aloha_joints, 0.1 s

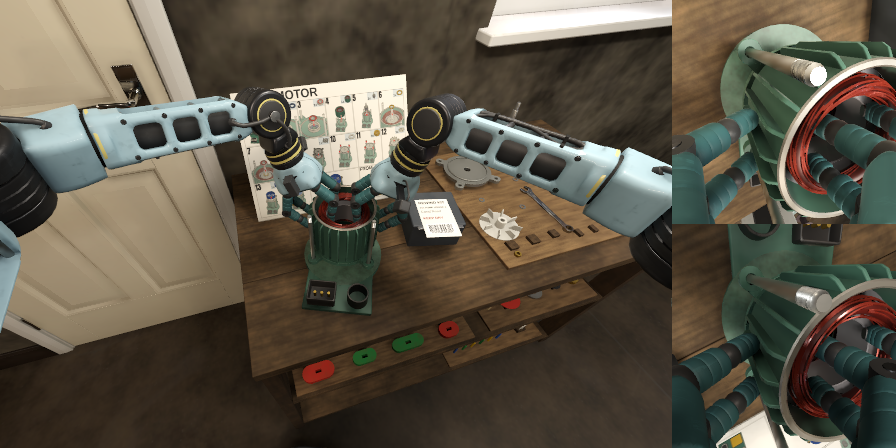R joints 90 27 -90 80 103 -73 -39, 540 -30 136, 0 36 -93, 0 93 36, 32, tips 19 -24 130, 19 23 131, -19 24 131, -19 -25 130. L joints 100 32 -104 83 -66 67 -44, 540 69 137, 0 -35 -94, 0 -94 35, 32, tips 18 23 130, 19 -26 130, -19 -26 130, -19 23 130. Torso joints 620. Base. Head 4 48. Camera 139 6 558, 66 5 -75, 7 -100 0
[1.743, 0.552, -1.817, 1.443, -1.159, 1.172, -0.776, 0.29, 0.018, 0.023, 0.130, 0.019, -0.026, 0.130, -0.019, -0.026, 0.130, -0.019, 0.023, 0.130, 1.570, 0.472, -1.574, 1.398, 1.794, -1.274, -0.683, 0.28, 0.019, -0.024, 0.130, 0.019, 0.023, 0.131, -0.019, 0.024, 0.131, -0.019, -0.025, 0.130, 0.620, 0.000, 0.000, 0.000, 0.074, 0.835]

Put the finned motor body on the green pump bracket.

[1.739, 0.564, -1.814, 1.455, -1.157, 1.161, -0.778, 0.15, 0.018, 0.004, 0.123, 0.019, 0.004, 0.117, -0.019, 0.005, 0.117, -0.019, -0.006, 0.117, 1.568, 0.479, -1.575, 1.408, 1.795, -1.266, -0.680, 0.15, 0.019, -0.006, 0.124, 0.019, -0.007, 0.117, -0.019, -0.007, 0.116, -0.019, 0.005, 0.117, 0.621, 0.000, 0.000, 0.000, 0.073, 0.835]
